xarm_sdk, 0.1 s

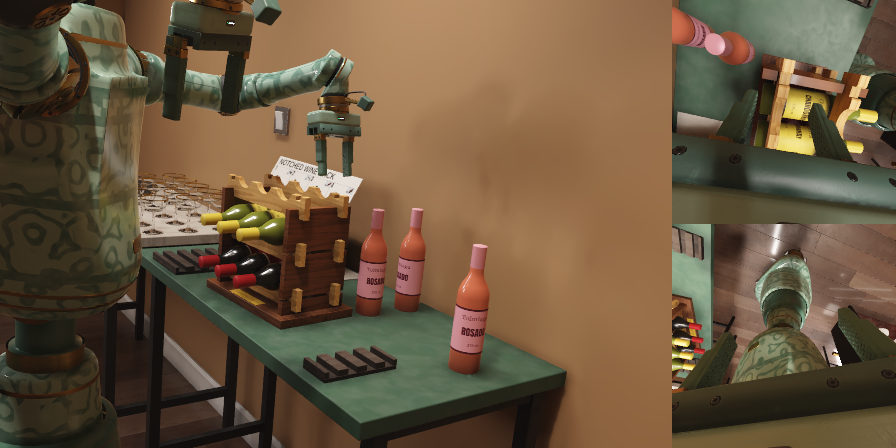R 277 -269 451, -9 12 -99, -48 -88 -6, 110. L 495 285 314, 9 -20 -98, -83 -55 4, 56. Base. Camera 379 -1150 495, 9 98 -20, 99 -7 9
right.set_servo_cartesian([277.2, -268.8, 451.0, -176.2, 8.1, -28.0])
right.set_gripper_position(850)
left.set_servo_cartesian([495.4, 284.7, 314.1, 177.7, -12.6, -55.9])
left.set_gripper_position(431)
base.move(0.0, 0.0, 0.0)

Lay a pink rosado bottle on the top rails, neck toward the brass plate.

right.set_servo_cartesian([277.2, -268.9, 450.9, -176.2, 8.1, -28.0])
left.set_servo_cartesian([542.7, 297.3, 301.6, 180.9, -8.2, -56.0])
base.move(0.0, -0.1, 0.0)
